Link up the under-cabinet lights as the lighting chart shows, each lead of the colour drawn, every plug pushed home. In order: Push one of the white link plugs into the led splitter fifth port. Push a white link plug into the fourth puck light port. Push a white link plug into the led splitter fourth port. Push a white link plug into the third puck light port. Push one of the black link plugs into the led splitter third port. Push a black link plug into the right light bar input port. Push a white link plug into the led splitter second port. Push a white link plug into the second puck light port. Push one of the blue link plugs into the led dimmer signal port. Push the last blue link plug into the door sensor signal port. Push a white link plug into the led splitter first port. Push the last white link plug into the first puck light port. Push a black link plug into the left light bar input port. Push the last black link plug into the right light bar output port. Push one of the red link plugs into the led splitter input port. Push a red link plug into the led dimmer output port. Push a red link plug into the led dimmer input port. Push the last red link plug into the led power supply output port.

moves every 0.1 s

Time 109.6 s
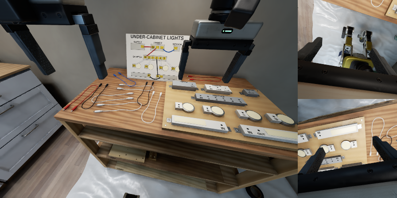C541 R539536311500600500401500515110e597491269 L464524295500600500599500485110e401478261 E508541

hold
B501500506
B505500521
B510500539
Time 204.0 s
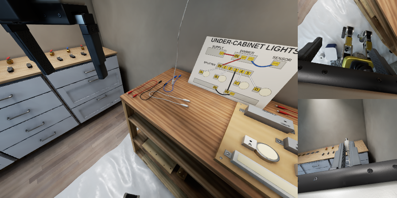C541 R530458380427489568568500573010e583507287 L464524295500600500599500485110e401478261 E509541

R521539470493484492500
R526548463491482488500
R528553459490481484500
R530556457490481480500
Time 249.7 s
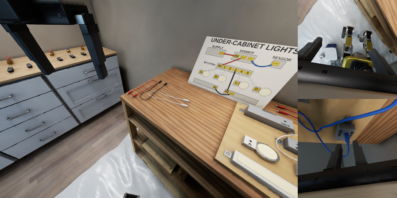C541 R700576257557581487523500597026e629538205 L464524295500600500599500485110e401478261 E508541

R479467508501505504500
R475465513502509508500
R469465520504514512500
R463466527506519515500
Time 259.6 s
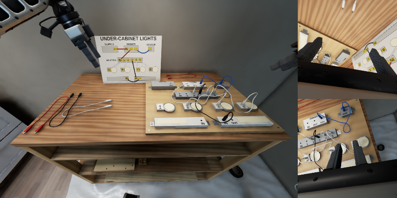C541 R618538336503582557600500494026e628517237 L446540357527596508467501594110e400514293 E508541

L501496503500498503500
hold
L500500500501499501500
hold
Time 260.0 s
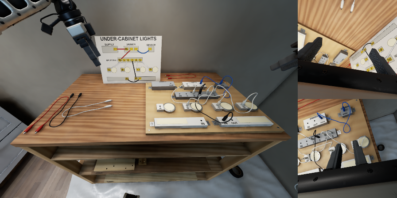C541 R618538336503582557600500494026e628517237 L446540358524597509464500593110e401513294 E508541

L500500500500500500500
hold
L499501500500500499500
L496504498501500497500
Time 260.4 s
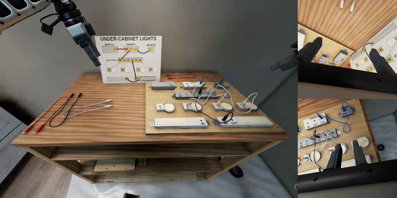C541 R618539336503582557600500494026e628517237 L446540358524597509464500593110e401513294 E508541

L491509497502500494500
L486519497504500490500
L483531496505500485460
L482541495506500482460
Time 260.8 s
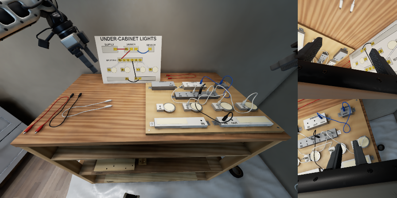C541 R618539336503582557600500494026e628517237 L441548357538591514464500593105e391520287 E508541

L483548496507500481460
L486552497508500480460
L490553497507500480461
L493552498507500482500
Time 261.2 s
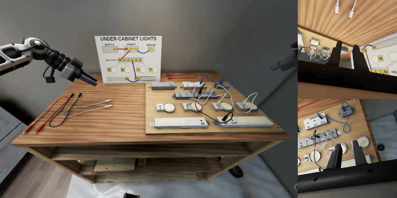C541 R618538336503582557600500494026e628517237 L435569355562575523465501594026e381532273 E508541

L496549500506500484500
L497541500505500488500
L499532500503500492500
L500521500502500496500
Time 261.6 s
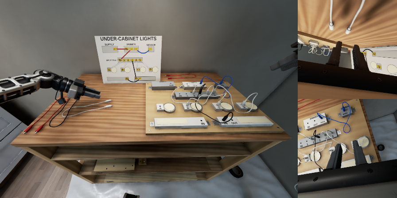C541 R618538336503582557600500494026e628517237 L434587355575560528465501594026e379539270 E508541

L501512500
hold
hold
hold
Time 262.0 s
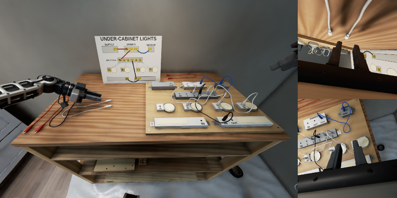C541 R618538336503582557600500494026e628517237 L434590355576559528465500594026e380540271 E508541

L504502501500501500500e502498505
L508504503
L513507505500502500500
L516510505500503500500
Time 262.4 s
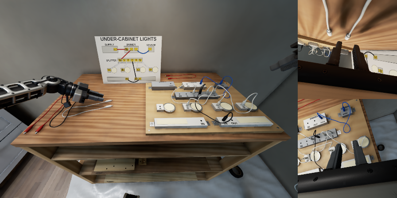C541 R618539336503582557600500494026e628517237 L437592356576559527466500594026e381540273 E508541

L514511504
L509511502501502500500
L504510501
L501507501
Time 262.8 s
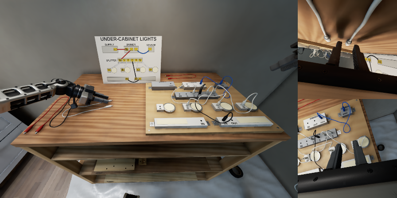C541 R618539336503582557600500494026e628517237 L442597357577559525469500595026e383542277 E508541

hold
hold
L500500500500500500474
hold
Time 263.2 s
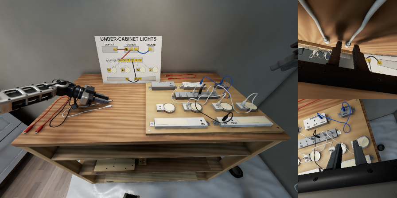C541 R618539336503582557600500494026e628517237 L442598357577559525469500595025e384543277 E508541

hold
hold
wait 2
L500496499
L501490499499501501500
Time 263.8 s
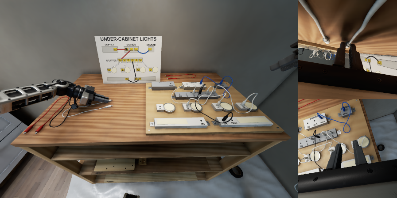C541 R618539336503582557600500494026e628517237 L442597357577559525469500595011e383543276 E508541

L507483498498506504500
L515478497498512508500
L527477496498520512500
L536478496498525516500
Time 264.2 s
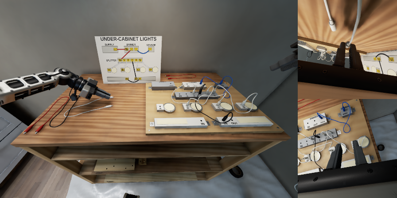C541 R618539336503582557600500494026e628517237 L448589356573567510486500599011e387539282 E508541

L543482497499528519500e536482542
L546486497502530521500e544479544
L548488498505531520500e550480540
L549490499506530519500
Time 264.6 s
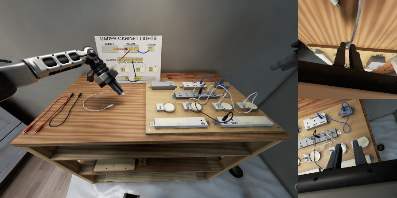C541 R618538336503582557600500494026e628517237 L467582355549586485530500595011e405531300 E508541

L549491501508530518500
L549492502511530518500
L549492503513530516500
L550492504515531514500
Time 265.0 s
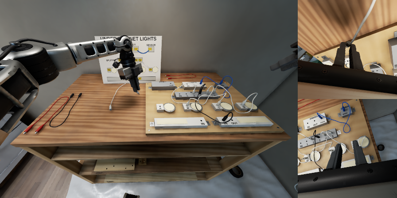C541 R618539336503582557600500494026e628517237 L488578355517597484568500573011e430524311 E508541

L551493505516531512500
L552493506517530511500
L553493507519530508500
L554494507520530506500
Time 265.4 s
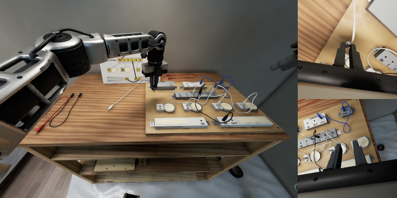C541 R618539336503582557600500494026e628517237 L510575358498600506594500535011e454520311 E508541

L555494507520530504500
L557495507520530502500
L557498507520531499500
L557500506520530497500
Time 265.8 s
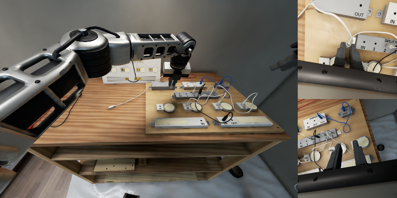C541 R618539336503582557600500494026e628517237 L534573361503594535600500490011e469518308 E508541

L552505505518527495500
L545511504515524494500
L532517503511518495500
L519519501506511496500
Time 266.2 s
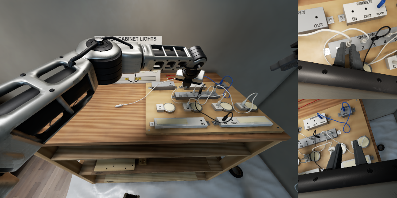C541 R618539336503582557600500494026e628517237 L553577362524583550590501457011e474523307 E508541

L508517501503505497500
L502512501
L500506501
hold
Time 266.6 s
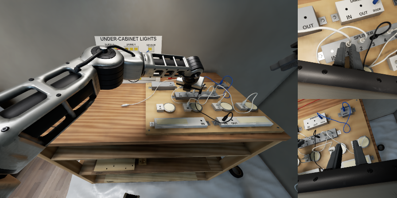C541 R618539336503582557600500494026e628517237 L556582363528581551588500452011e475526307 E508541

hold
hold
L500502499
L500503499e501497499
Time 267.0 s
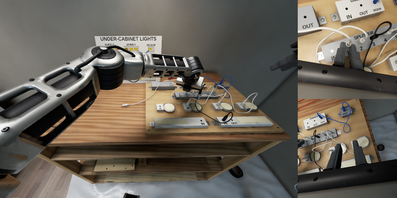C541 R618539336503582557600500494026e628517237 L556583363528581551588499453011e475526307 E508541

L499505500501500500500
L500505500
L500507500
L500508500
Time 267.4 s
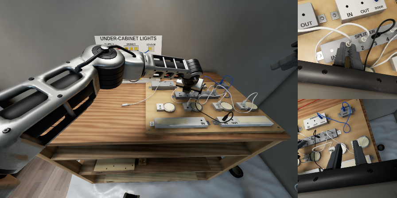C541 R618538336503582557600500494026e628517237 L556584363528581552588500453011e475526307 E508541

L499509500
L499512499
L499514499
L499515499
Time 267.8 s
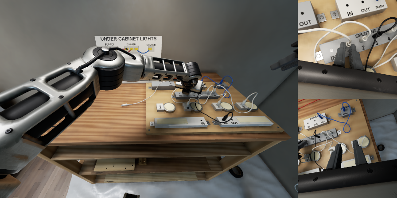C541 R618538336503582557600500494026e628517237 L556586363529579554588500453011e475526307 E508541

hold
hold
hold
L499506499
L499502499498500502515
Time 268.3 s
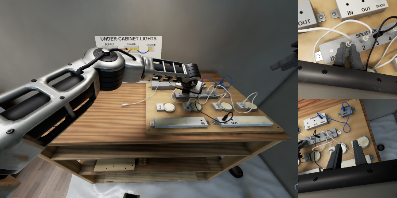C541 R618538336503582557600500494026e628517237 L556587363529579553588500453011e475527307 E508541

L499501499
hold
hold
hold
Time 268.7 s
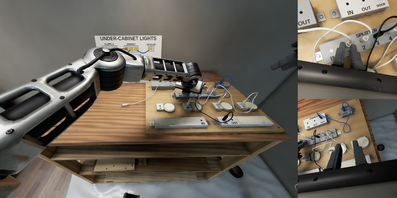C541 R618538336503582557600500494026e628517237 L556587362528580553588500452026e475527307 E508541

hold
hold
hold
L499495498
L498490496
